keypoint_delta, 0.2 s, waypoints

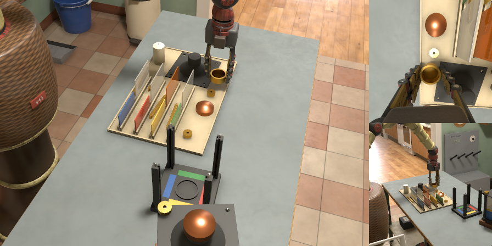R 125 817 1002, 2 100 1, -97 1 22, 50. Base. Camera 881, 2 72 69, 100 -2 0

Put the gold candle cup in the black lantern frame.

R496462481493500501504500498 B500500500
